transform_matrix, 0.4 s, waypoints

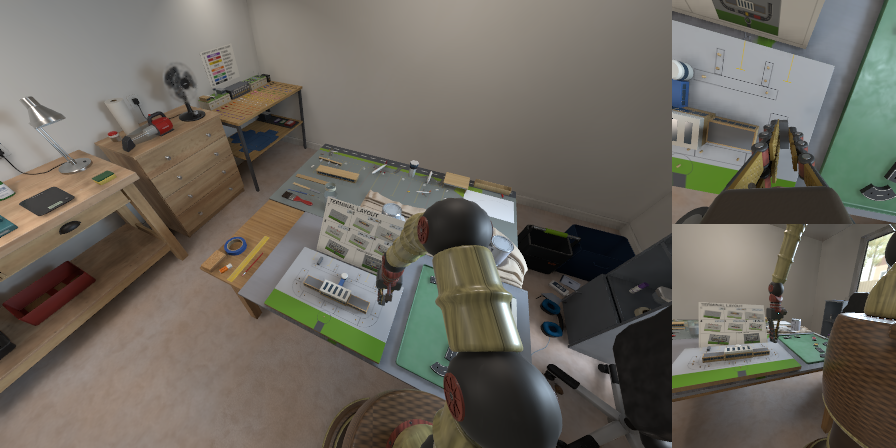R 528 55 104, -1 -1 -100, -4 -100 1, 13. Base. Camera 57 202 1052, 67 8 -73, 12 -99 0
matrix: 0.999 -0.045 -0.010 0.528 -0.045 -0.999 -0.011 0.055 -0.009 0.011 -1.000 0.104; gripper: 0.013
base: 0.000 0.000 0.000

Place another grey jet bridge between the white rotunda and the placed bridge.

matrix: 0.977 -0.215 -0.003 0.622 -0.215 -0.977 -0.001 0.180 -0.003 0.001 -1.000 0.104; gripper: 0.007
